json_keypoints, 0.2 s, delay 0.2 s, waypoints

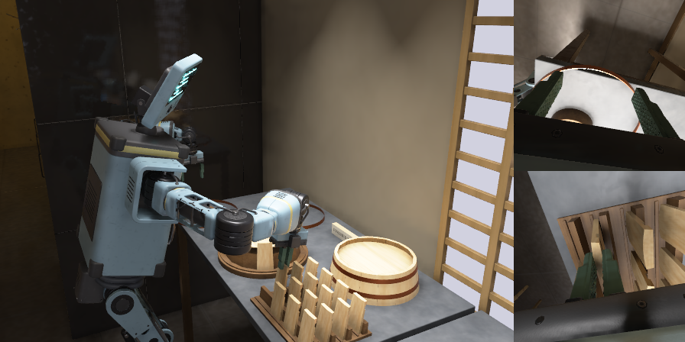R 355 -423 125, -18 0 -98, 98 1 -18, 10. L 372 500 131, 0 -2 -100, 100 2 0, 88. Base. Camera -301 -1572 884, 42 85 -32, 89 -45 -1
{"right": {"points": [376.2, -423.4, 242.8, 340.1, -423.6, 127.5, 369.1, -423.2, 122.2]}, "left": {"points": [372.2, 501.9, 250.8, 425.8, 500.9, 130.6, 317.7, 498.9, 131.1]}, "base": [0.0, 0.0, 0.000]}

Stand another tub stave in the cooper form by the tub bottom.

{"right": {"points": [373.8, -409.4, 334.7, 342.1, -408.9, 218.6, 361.8, -408.7, 214.9]}, "left": {"points": [372.0, 501.7, 251.3, 425.7, 500.7, 131.1, 317.6, 498.7, 131.5]}, "base": [-0.7, 0.0, 0.000]}
